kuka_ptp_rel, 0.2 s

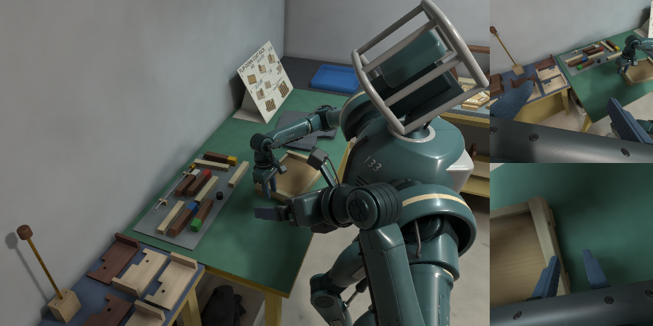R joints 19 58 -32 115 -113 98 -109, 334 -298 64, -15 6 -99, 53 85 -3, 34. L joints 54 71 4 136 -69 84 4, 323 212 483, 56 -61 -56, -81 -55 -21, 110. Torso joints 423. Base. Camera 371 743 989, 4 -80 -60, -100 -2 -3

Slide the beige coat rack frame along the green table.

R: PTP_REL {A1 0.20, A2 0.13, A3 0.11, A4 0.50, A5 0.29, A6 0.37, A7 0.40}
R: GRIP(34.3)
L: PTP_REL {A1 -0.10, A2 0.01, A3 0.17, A4 0.00, A5 0.06, A6 0.03, A7 -0.02}
